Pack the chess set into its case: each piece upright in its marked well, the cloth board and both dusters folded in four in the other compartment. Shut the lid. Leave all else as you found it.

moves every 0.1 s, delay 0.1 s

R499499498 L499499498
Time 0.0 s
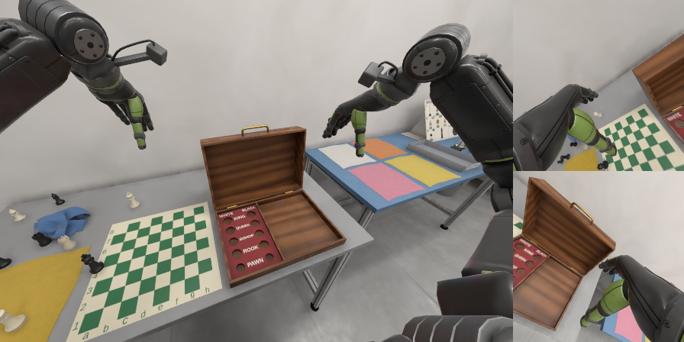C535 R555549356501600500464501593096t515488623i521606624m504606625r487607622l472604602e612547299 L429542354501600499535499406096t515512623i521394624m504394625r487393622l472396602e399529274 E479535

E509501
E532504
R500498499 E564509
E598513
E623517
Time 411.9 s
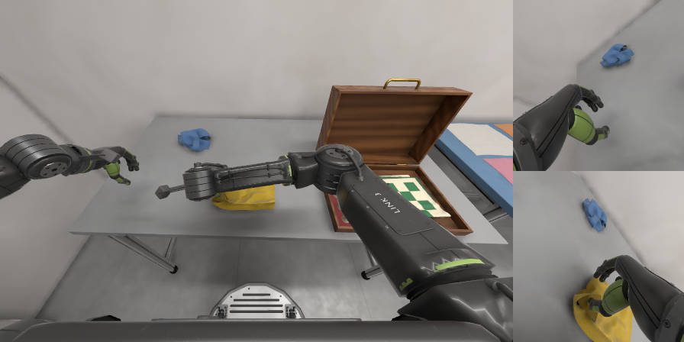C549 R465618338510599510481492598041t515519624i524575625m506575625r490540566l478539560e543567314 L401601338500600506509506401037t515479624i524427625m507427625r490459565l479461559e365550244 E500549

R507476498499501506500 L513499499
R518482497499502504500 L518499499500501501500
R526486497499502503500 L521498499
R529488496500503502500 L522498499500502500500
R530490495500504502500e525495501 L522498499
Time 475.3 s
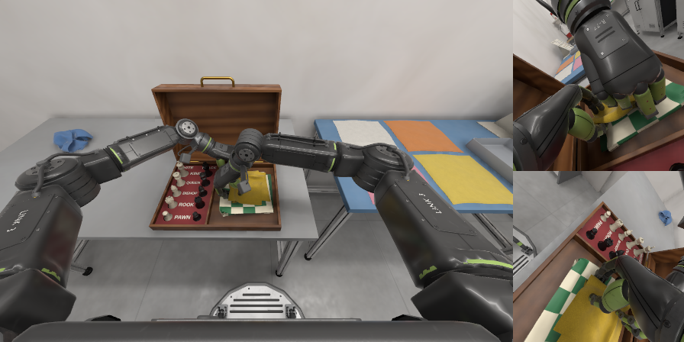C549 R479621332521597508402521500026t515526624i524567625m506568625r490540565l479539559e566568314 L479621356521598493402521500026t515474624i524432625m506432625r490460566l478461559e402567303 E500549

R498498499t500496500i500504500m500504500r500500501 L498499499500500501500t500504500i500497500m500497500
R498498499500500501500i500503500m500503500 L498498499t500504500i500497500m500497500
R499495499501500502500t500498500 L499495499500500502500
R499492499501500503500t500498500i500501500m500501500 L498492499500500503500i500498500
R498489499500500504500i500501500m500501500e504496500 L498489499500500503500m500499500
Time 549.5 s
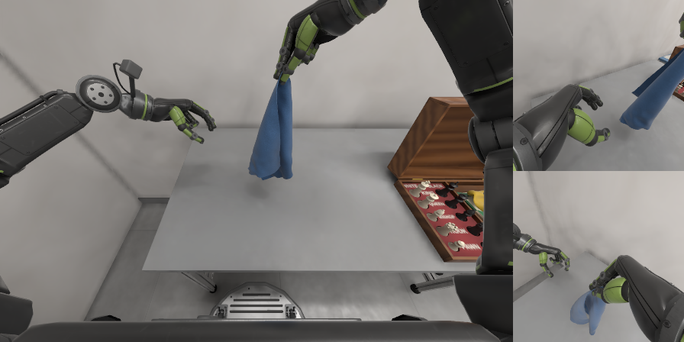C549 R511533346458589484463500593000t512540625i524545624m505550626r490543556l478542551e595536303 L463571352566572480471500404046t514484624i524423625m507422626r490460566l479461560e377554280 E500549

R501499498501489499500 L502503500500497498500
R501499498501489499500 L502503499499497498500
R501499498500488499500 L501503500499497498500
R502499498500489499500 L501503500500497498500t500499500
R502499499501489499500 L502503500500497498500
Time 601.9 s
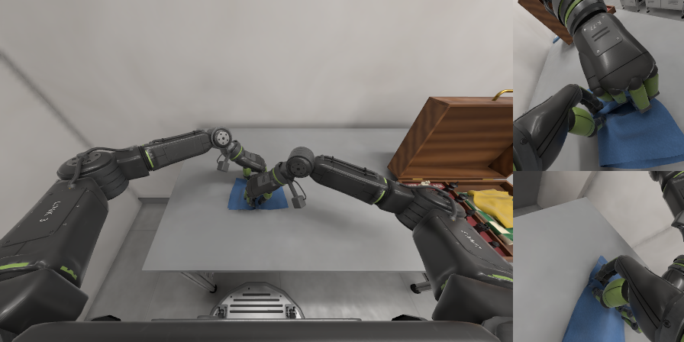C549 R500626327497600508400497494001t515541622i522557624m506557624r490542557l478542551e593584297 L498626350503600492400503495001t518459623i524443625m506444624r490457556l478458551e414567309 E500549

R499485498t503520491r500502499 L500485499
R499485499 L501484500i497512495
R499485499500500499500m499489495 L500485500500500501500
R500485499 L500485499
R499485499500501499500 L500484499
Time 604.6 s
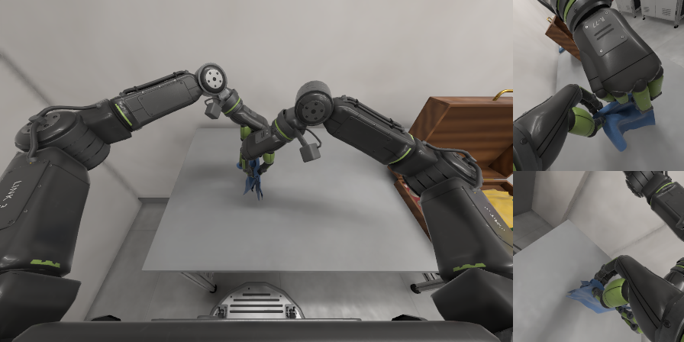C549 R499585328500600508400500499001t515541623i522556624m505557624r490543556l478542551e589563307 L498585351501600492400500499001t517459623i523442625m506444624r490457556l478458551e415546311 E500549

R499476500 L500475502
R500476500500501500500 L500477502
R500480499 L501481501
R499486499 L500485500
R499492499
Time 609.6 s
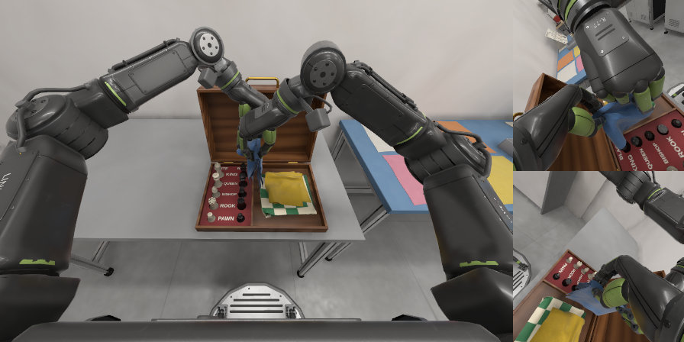C549 R499573329500600508400500500001t515541623i522556624m505557624r490543556l478542551e589557309 L498573352500600492400500500001t517459623i523442625m506444624r490457556l478458551e420541312 E500549

B500451501
B501457501
B500462500
B500468500
B500474500
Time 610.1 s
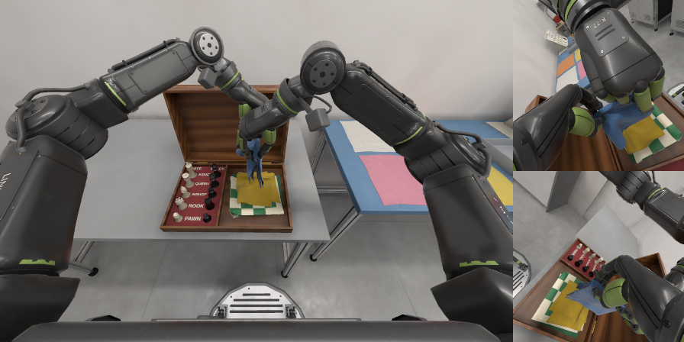C549 R498573329500600508400500500001t515541623i522556624m505557624r490543556l478542551e588557308 L498573352500600492400500500001t517459623i523442625m506444624r490457556l478458551e419541311 E500549

B500481500
B500488500
B500495500
hold
hold
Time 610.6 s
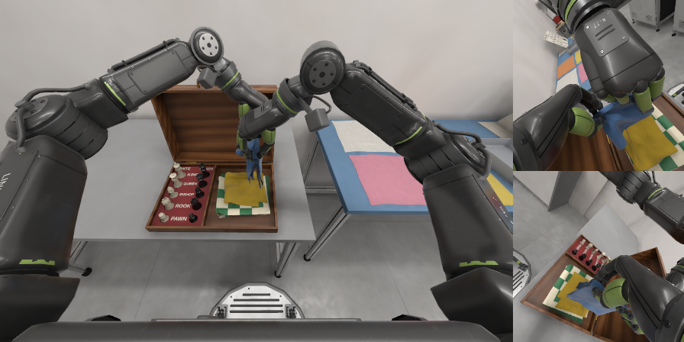C549 R498573329500600508400500500001t515541623i522556624m505557624r490543556l478542551e586557309 L498573352500600492400500500001t517459623i523442625m506444624r490457556l478458551e417541312 E500549

hold
hold
R501499499 L501499499
hold
hold
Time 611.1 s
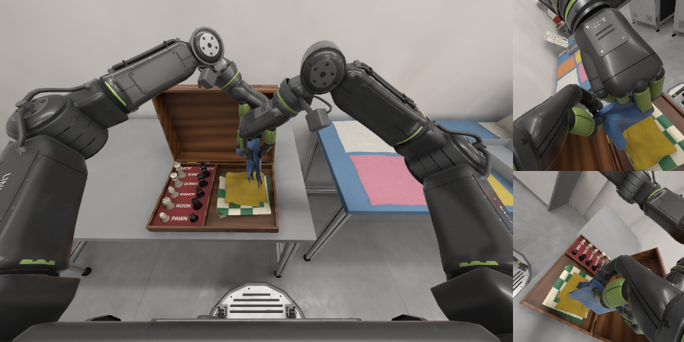C549 R499573329500600508400500500001t515541623i522556624m505557624r490543556l478542551e587557309 L498573352500600492400500500001t517459623i523442625m506444624r490457556l478458551e418541312 E500549

R505501498 L505501499
R512503498 L512503499
R520506498 L520506498
R525507497 L524507498
R526507497 L526507498
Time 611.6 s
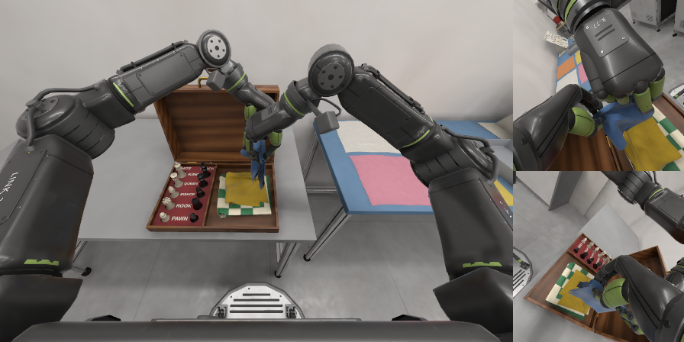C549 R505575329500600508400500500001t515541623i522556624m505557624r490543556l478542551e593559305 L504575351500600492400500500001t517459623i523442625m506444624r490457556l478458551e423542313 E500549

R526508497 L527507498
R526508497 L526508498
R526508497 L526508498501501500500e523499504
R525507497500501500500 L526507498
R525508497 L525506498
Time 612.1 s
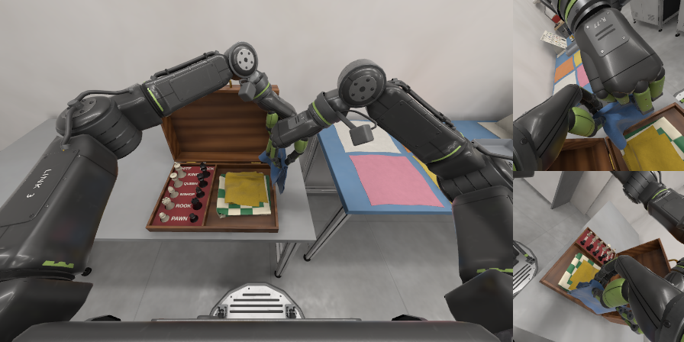C549 R519579328500600508400500500001t515541623i522556624m505557624r490543556l478542551e604563296 L518579351500600492400500501001t517459623i523442625m506444624r490457556l478458551e435542316 E500549

R522509498 L521509499
R518511498 L518511499
R515512499 L515512499
R513513499 L513513500
R512514499 L512514500
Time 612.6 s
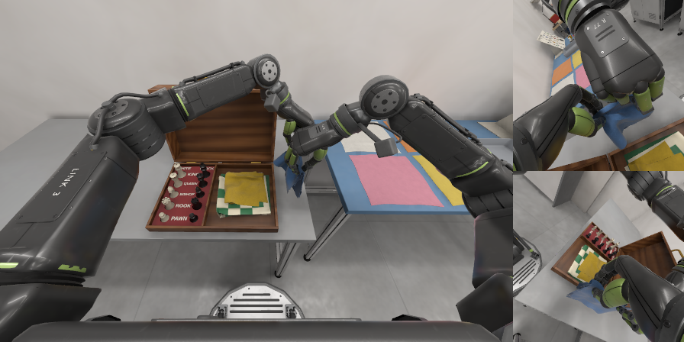C549 R530585328500600508400500500001t515541623i522556624m505557624r490543556l478542551e611566288 L529585350500600492400500501001t517459623i523442625m506444624r490457556l478458551e443546316 E500549

R512514499 L512514499
R513514499 L512513499
R511514498 L511513499
R507513499500500499500 L507513500
R502513499500500498500e503500496 L502513500500500498500
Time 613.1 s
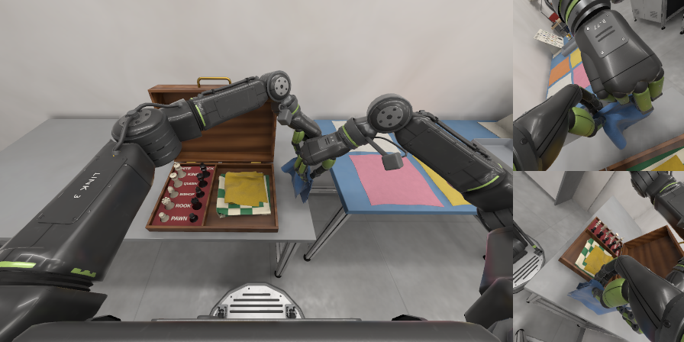C549 R536593328500600508400500501001t515541623i522556624m505557624r490543556l478542551e615568283 L536593350500600492400500501001t517459623i523442625m506444624r490457556l478458551e449550316 E500549

R499513499500500497500 L498513500
R496512499 L496512499500500497500
R495512499500500498500 L496512499500500497500e494507500
R495511499500500497500 L495510499500500497500
R491508499500500497500 L491507499501500497500
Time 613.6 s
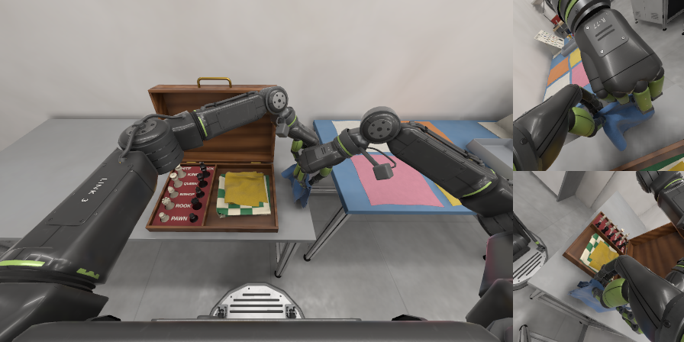C549 R536601328504600508400504500001t515541623i522556624m505557624r490543556l478542551e615570283 L536601350504600492400504501001t517459623i523442625m506444624r490457556l478458551e446555316 E500549

R487506498500500497500 L487505499
R485504498 L486503499500500498500
R486503499501500498500 L486503499500500498500
R486503499501500498500 L486503499500500498500
R485504498500500498500 L486503499500500498500
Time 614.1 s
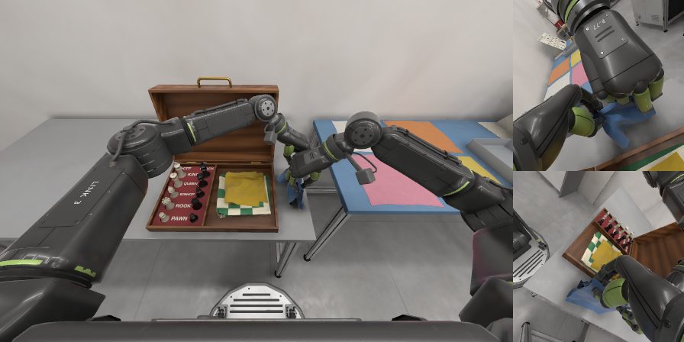C549 R530604328508599508400508500001t515541623i522556624m505556624r490543556l478542551e610571288 L530604350508599492400508501001t517459623i523442625m506444624r490457556l478458551e438558316 E500549

R484503498500500498500 L485503500500500498500
R484503499 L484502500
R484503499500500499500 L484502499500500499500
R483502499 L483502499
R483502499 L484502499500500499500
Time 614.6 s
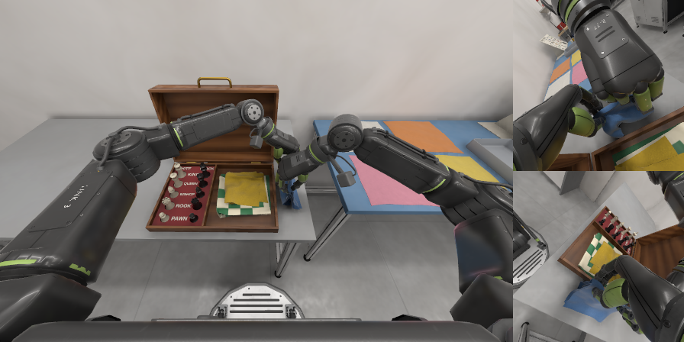C549 R523606327510599508401510500001t515541623i522556624m505556624r490543556l478542551e605573293 L522606350510599492401510500001t517459623i523442625m506444624r490457556l478458551e431561315 E500549

R483502499 L484501499
R483502498500500499500 L483502499500500499500
R483502499 L483502499e487501497
R483502499 L483502499e487499497
R483502498501500499500 L484501499500500499500
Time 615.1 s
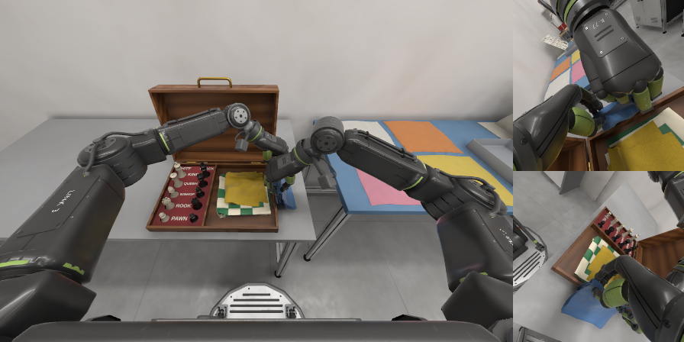C549 R515608327511599508401511500001t515541623i522556624m505556624r490543556l478542551e598575297 L514608350511599492401511500001t517459623i523442625m506444624r490457556l478458551e423562313 E500549

R483503498 L484502499
R483502499500500499500 L484501499500500499500
R483502499 L484501499500500499500
R483502499500500499500 L484501499
R483502498 L484501499500500498500
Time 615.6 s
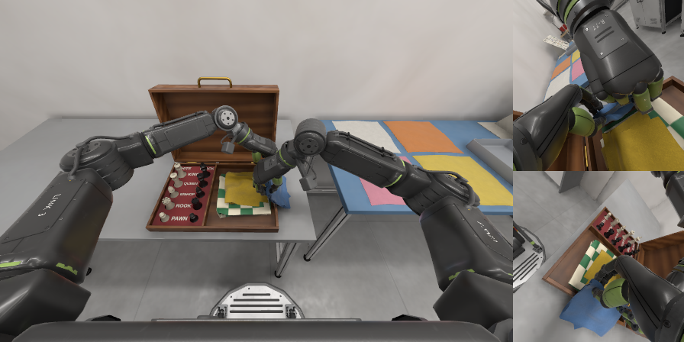C549 R506610327513599508401513500001t515541623i522556624m505556624r490543556l478542551e591576302 L506610350513599492401513500001t517459623i523442625m506444624r490457556l478458551e416564311 E500549

R484501499500501499500 L484501499
R487501499 L487501499
R490501499501500499500 L491500499
R495500499
hold
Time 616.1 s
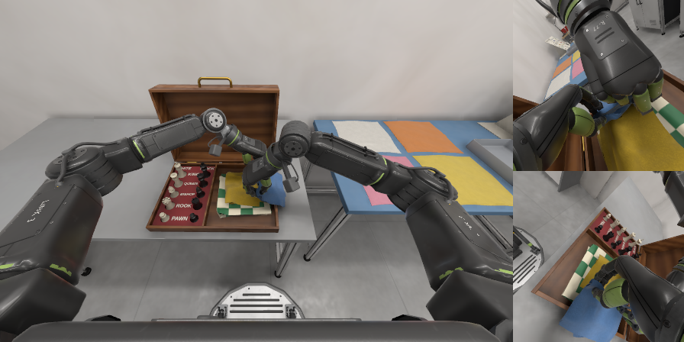C549 R500611327515599508401515500001t515541623i522556624m505556624r490543556l478542551e586576305 L500611350514599493401514500001t517459623i523442625m506444624r490457556l478458551e412565308 E500549

L500499499
hold
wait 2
R498500499 L498500500500500499500
R495501499 L496501500
R492502499500500499500 L492502500
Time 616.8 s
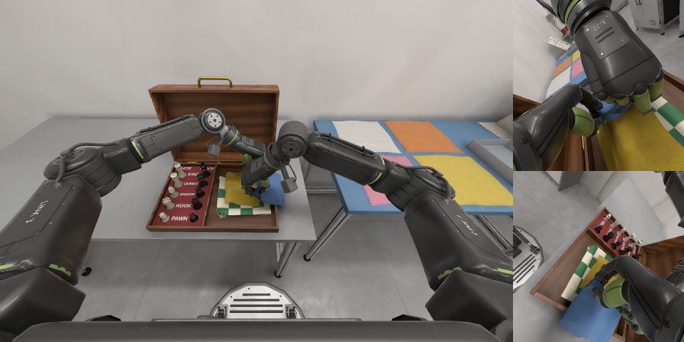C549 R499611327515599508401515500001t515541623i522556624m505556624r490543556l478542551e585577305 L499611350515599492401515500001t517459623i523442625m506444624r490457556l478458551e411566308 E500549

R490502499 L490502500500500499500
R489502499500500499500 L489502500
R489503499500500499500 L489502499500500499500
R489503499500500499500 L490503499500500499500
R490503499500500499500 L490504500500500499500e494502496
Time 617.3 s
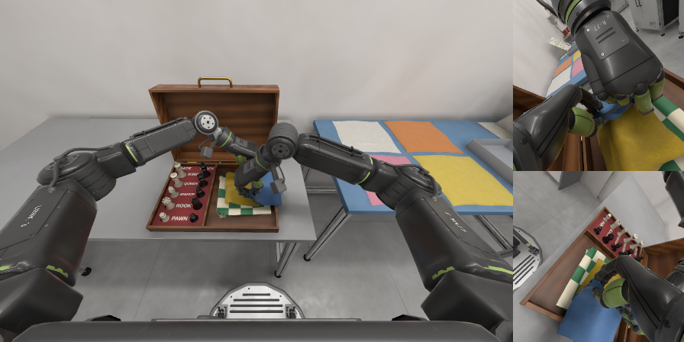C549 R494613328517598508401517500001t515541623i522556624m505556624r490543556l478542551e580577307 L494613350517598492401517500001t517459623i523442625m506444624r490457556l478458551e407568306 E500549

R490503499500500498500 L490503500500500498500e494502496
R490503499500500498500 L489503500500500498500e494503496
R489503499500500498500 L489503499500500498500
R490504499501500498500 L490503499500500498500
R490504498501500498500 L490503499500500498500
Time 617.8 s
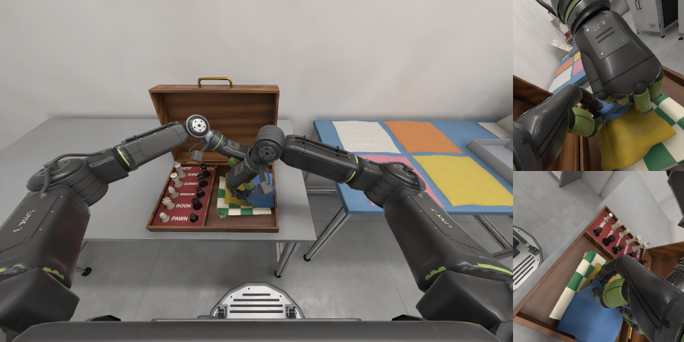C549 R489615328520598508402520500001t515541623i522556624m505556624r490543556l478542551e573577309 L488615351520598492402520500001t517459623i523442625m506444624r490457556l478458551e404570303 E500549

R490503498500500498500 L490504499500500498500
R490503499500500498500 L490504499500500498500
R490503499500500498500 L490504500500500497500
R490503499500500497500 L490503500500500497500
R490503498500500497500 L490503499500500497500
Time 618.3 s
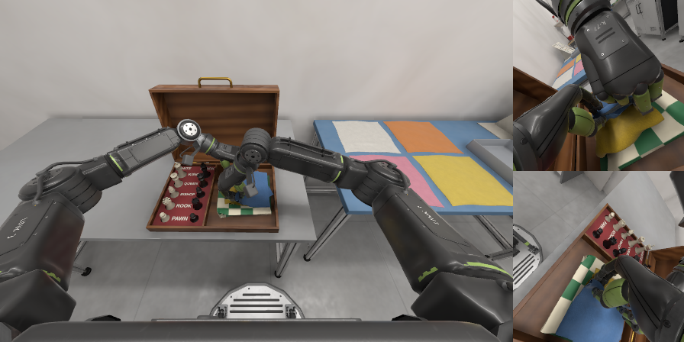C549 R483618328524597508403524500001t515541623i522556624m505556624r490543556l478542551e566577311 L483618351525597492403525500001t517459623i523442625m506444624r490457556l478458551e400573300 E500549

R492502498 L492502499
R495501499501500499500 L495501499500500499500
R498500499
L500499499
R501499499500500500500
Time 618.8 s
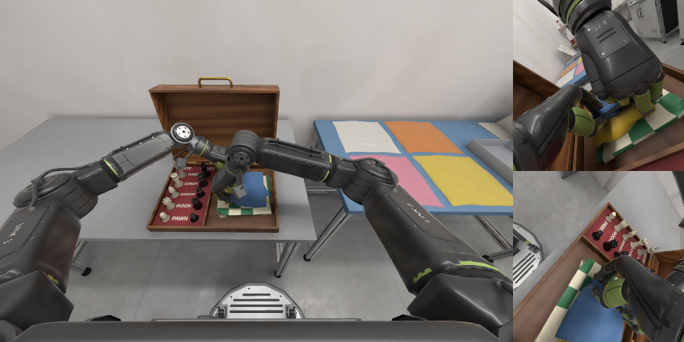C549 R480619328527596508404527500001t515541623i522556624m505556624r490543556l478542551e563577311 L480619351527596492404527500001t517459623i523442625m506444624r490457556l478458551e399574298 E500549

hold
hold
R501495499500500501500 L502496500500500501500
R502492499500500503500 L502492500500500503500
R503488498500500505500 L503487499500500505500
R504485498500500506500 L504484499500500506500
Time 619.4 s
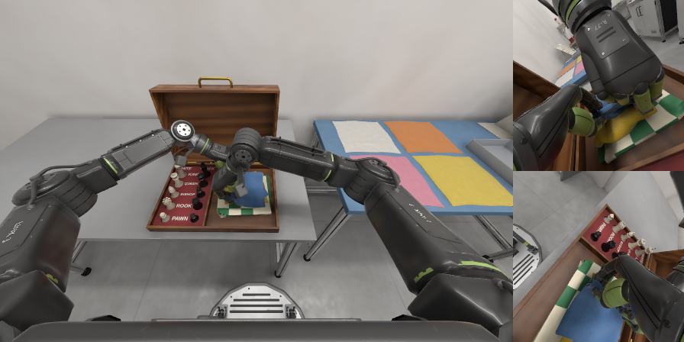C549 R480617328524597508403524500001t515541623i522556624m505556624r490543556l478542551e565577311 L480616351523597492403523500001t517459623i523442625m506444624r490457556l478458551e399571299 E500549

R504483498500500507500 L504483500501500506500e503483507
R503483498500500506500 L503483500501500506500
R502483498500500506500 L503483500500500506500
R502483498500500506500 L502483500500500506500
R500484498500500505500e506494501 L500483500500500506500
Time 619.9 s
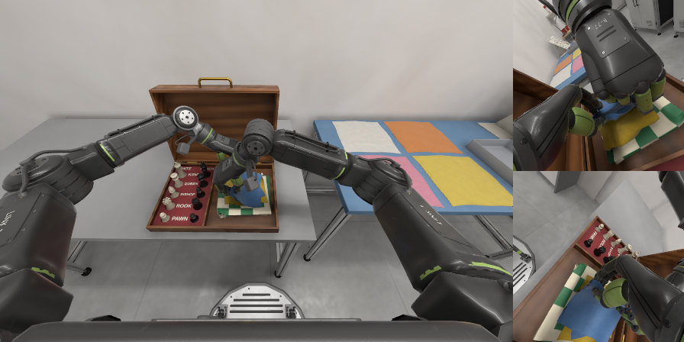C549 R481608327512599508401512501001t515541623i522556624m505556624r490543556l478542551e570576310 L481608351512599492401513501001t517459623i523442625m506444624r490457556l478458551e401563303 E500549

R499484498500500504500 L498483500500500505500
R497484498500500504500 L497483500500500504500
R497483499500500505500 L497483500500500504500
R496483498500500504500 L497484500500500504500
R496484498500500503500 L497484500500500503500
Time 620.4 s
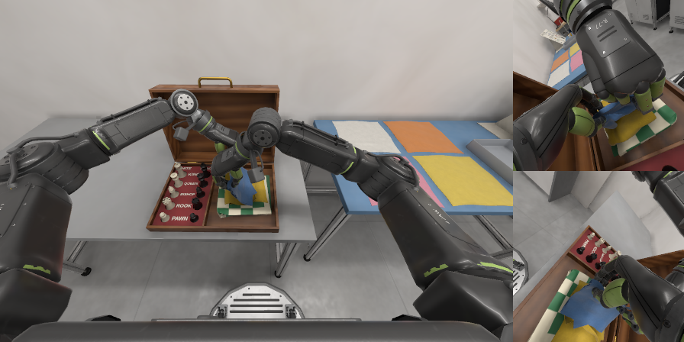C549 R479600328505600508400504501001t515541623i522556624m505556624r490543556l478542551e571573311 L479600351504600492400504501001t517459623i523442625m506444624r490457556l478458551e401557304 E500549

R494485498500499503500 L495485499500500503500
R493486498 L493485500
R492486498499500502500 L491486500500500502500
R492486498e496497502 L492486500e497490498
R493488498500500501500e492494503 L494488499
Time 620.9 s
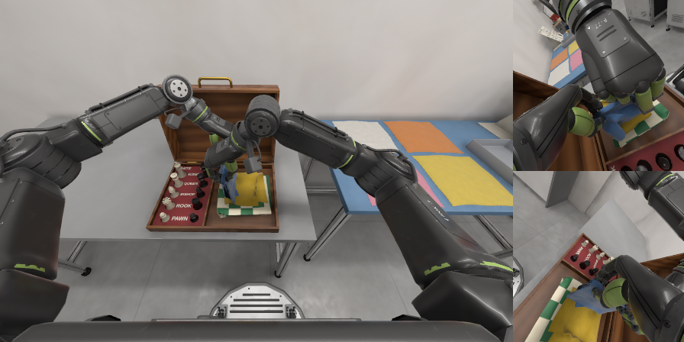C549 R475593328500600508400500500001t515541623i522556624m505556624r490543556l478542551e568571312 L475593351501600492400501501001t517459623i523442625m506444624r490457556l478458551e400553303 E500549

R495491498 L495491499500500501500
L497495500
R500498498
L501499500
R500499498
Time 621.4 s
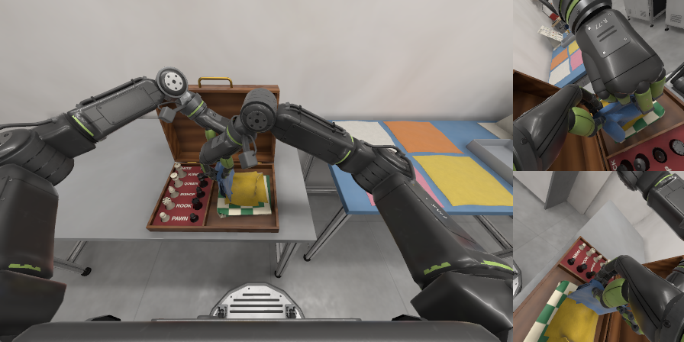C549 R474591327500600508400500500001t515541623i522556624m505556624r490543556l478542551e566569313 L474591351500600492400500501001t517459623i523442625m506444624r490457556l478458551e400551303 E500549

hold
hold
hold
hold
hold
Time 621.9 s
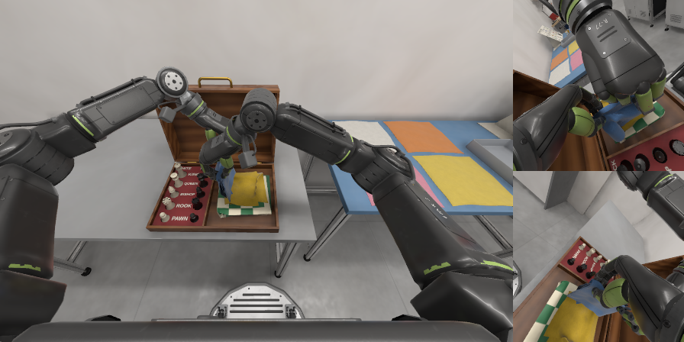C549 R474591328500600508400500500001t515541623i522556624m505556624r490543556l478542551e566569313 L474590351500600492400500501001t517459623i523442625m506444624r490457556l478458551e400551303 E500549

hold
hold
hold
hold
hold
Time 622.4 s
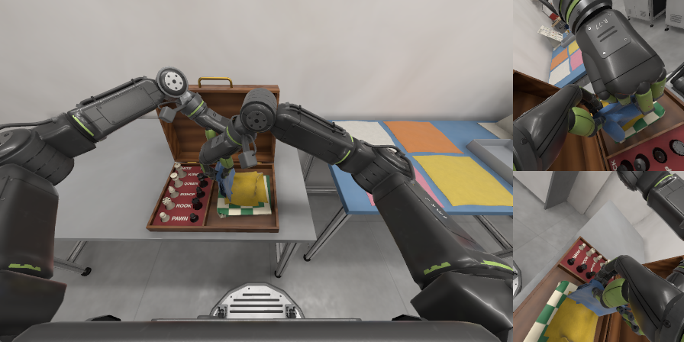C549 R474591328500600508400500500001t515541623i522556624m505556624r490543556l478542551e566569313 L474590351500600492400500501001t517459623i523442625m506444624r490457556l478458551e400551303 E500549

R499500498500500501500 L498500500
R496502498500500502500 L496502500501499501500
R493504498500500503500 L494504499500499502500
R492505498500500503500 L492505499500500503500
R493506498500500503500 L492506500500500504500t501480491
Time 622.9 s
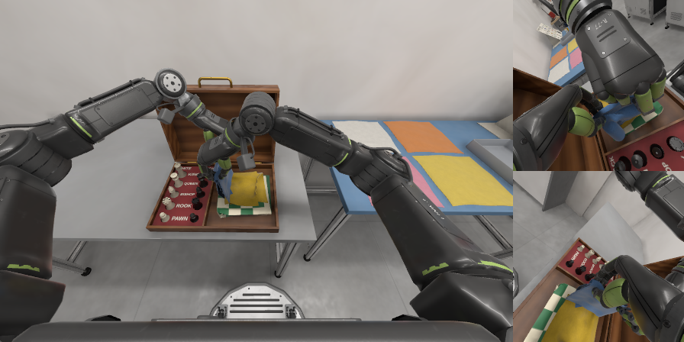C549 R471592328497600508400497501001t515541623i522556624m505556624r490543556l478542551e565571313 L471592351497600492400497500001t517459623i523442625m506444624r490457556l478458551e399551303 E500549

R495507498500500503500 L495507500500500504500
R498510498500500503500 L498508500500500503500
R501511498500500503500 L501510499500500503500
R503511498500500503500 L503511500501500503500
R504510498500500503500 L504510500501500503500
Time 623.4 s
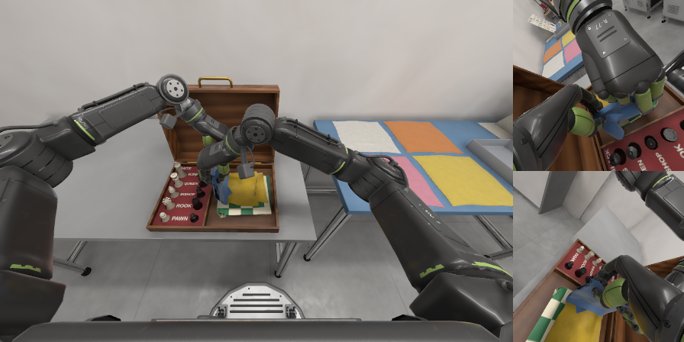C549 R470597327491599508400491501001t515541623i522556624m505557624r490543556l478542551e567576311 L469597351491599492400491500001t517459623i523442625m506444624r490457556l478458551e399552303 E500549

R507507498 L507506500500500502500
R510504498500500502500 L511503499500500502500
R512502498500500502500 L512502500500500502500
R513502498500500502500 L513501500500500502500
R512502498500500502500 L512501500
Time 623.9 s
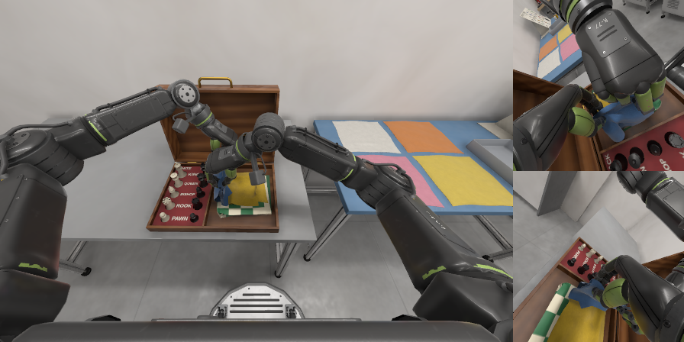C549 R474600327487599508401487501001t515541623i522556624m505557624r490543556l478542551e573579308 L474599351487599492401487500001t517459623i523442625m506444624r490457556l478458551e403553305 E500549

R512502498500499502500 L512502500501500502500
R511502498 L511503500
R511504498500500502500 L511503500500500502500
R511505498 L511505500e511498506
R511506499500500501500 L510506500500500502500
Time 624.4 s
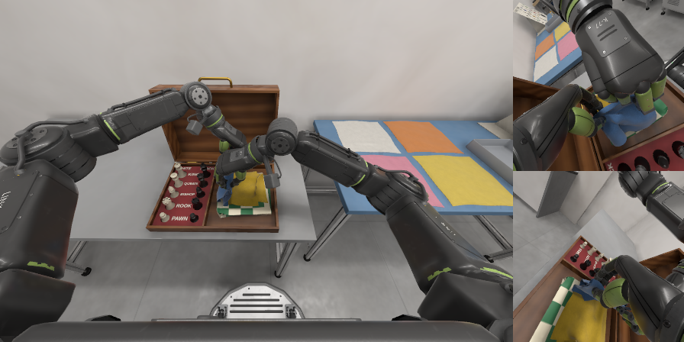C549 R480602327484598509401484500001t515541623i522556624m505557624r490543556l478542551e579582305 L480602351484598492401484501001t517459623i523442625m506444624r490457556l478458551e408552308 E500549

R509507499500500502500 L510506500
R509508498 L509507500501500501500
R510507498500500502500 L510507499501500502500
R510507498 L510507499500500502500
R509507498499500502500 L509507500
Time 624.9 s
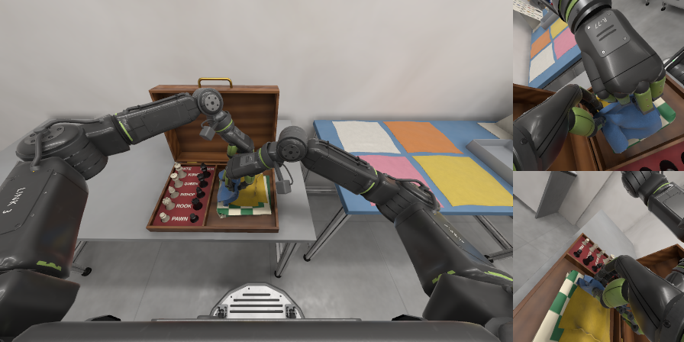C549 R485606328481598509402481500001t515541623i522556624m505557624r490543556l478542551e585585301 L485606351481598492402481501001t517459623i523442625m506444624r490457556l478458551e412553310 E500549

R509507498 L509507500500500501500
R509508498500500501500 L509506500501500502500
R509508499500500501500 L509507500501500502500
R509508498500500502500 L508507500
R509508498 L508507500500500501500
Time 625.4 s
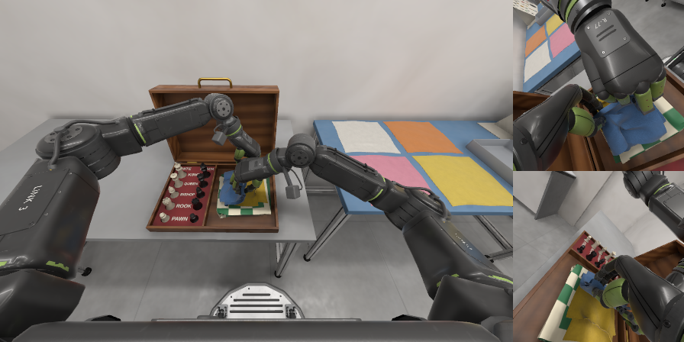C549 R489610328478597508402478501001t515541623i522556624m505557624r490543556l478542551e589588297 L489610351478597493402478501001t517459623i523442625m506444624r490457556l478458551e417555312 E500549

R508508498500499502500 L509507500500500502500
R508508498 L509507500500500502500
R509508498500500501500 L508507500500500502500
R509507498500500501500 L507507500
R508508498500500502500 L508507499501500501500
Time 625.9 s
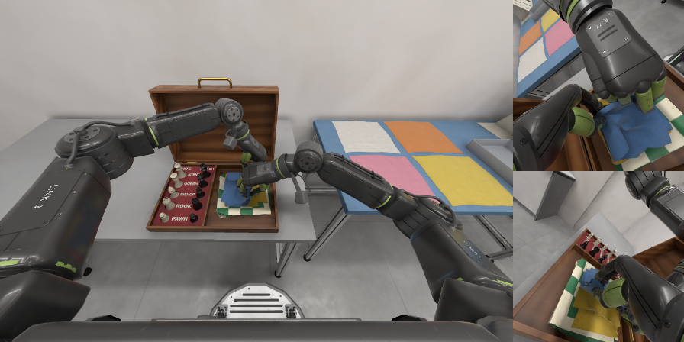C549 R494614328475597509403475500001t515541623i522556624m505557624r490543556l478542551e594590293 L494614351475596492403475501001t517459623i523442625m506444624r490457556l478458551e422556313 E500549

R508508498 L508507500501500501500
R509508498500500501500 L508507500500500502500
R509508499500500501500 L508507500
R506507498499500501500 L507506500
R504505498 L505504500
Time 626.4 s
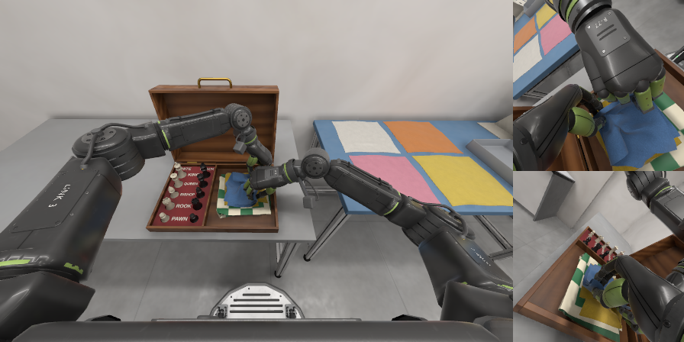C549 R498618328473596508404472500001t515541623i522556624m505557624r490543556l478542551e597592289 L498618351473596492404473501001t517459623i523442625m506444624r490457556l478458551e427558315 E500549

R502502498
R500501498500500500500
R499500498
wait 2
R500500498 L500500500500500501500
R502501498500500501500 L501501500
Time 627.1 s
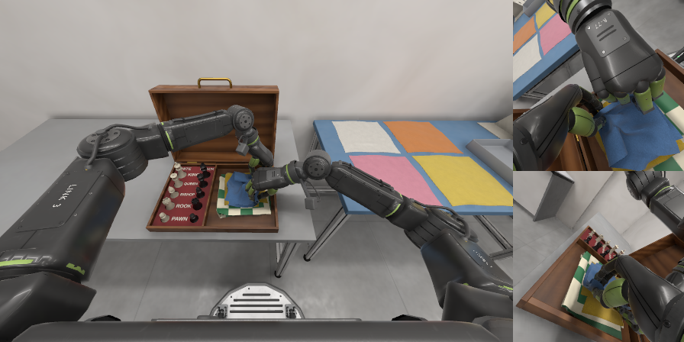C549 R499619328472596508404472501001t515541623i522556624m505557624r490543556l478542551e598592288 L499619351473596492404473501001t517459623i523443625m506444624r490457556l478458551e428558315 E500549

R503502498 L502501500500500501500
R503502498500500501500 L503501499
R502500498t503516494i500494498m500491496 L503500499501500501500t500484494i499510497m500507497r499499499
R502500498t502513495i500495499m501493497 L501499500t499488496i499508498m500505498e503496501
R501499498500499499500t502511496i500496499m501494497r500499501 L501498500500500499500t499490497i499507498m500504499r500500501l500500501
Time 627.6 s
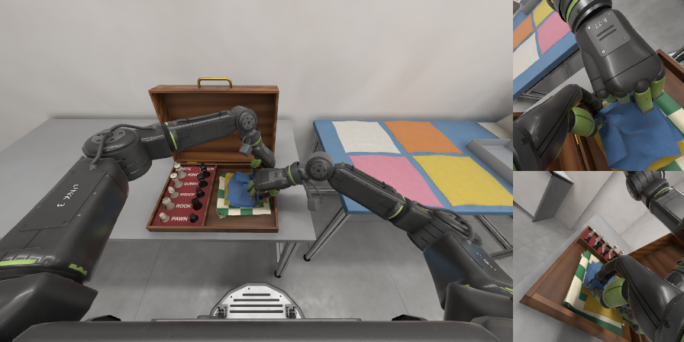C549 R500619328471595509404470501001t515541623i523557624m505557625r490543556l478542551e599592286 L500619351471595492404471501002t518460623i524443625m506444624r490457556l478458551e430558315 E500549

R501499498t501504499i500499500m500497499r500498504l500499501 Lt498496499i499503499m500501500r500502504
R501499498500500499500t500494501i500504501m500503500r500498507l501498505 L500498500t498505501i500497500m500496501r500502507l501502505
R501499499t500494501i500503501m500503501r500498508l501498508 L500498500500500499500i500498500m500498501r500502508l501502507
R501499499500500499500t500489501i500507501m500508501 L501498499t497510501i500493500m500493500
R501498500500500499500t500496501i500502501m500503501r500500502 L501499499500500499500t498505500i500497500m500498500r500501503l500501504
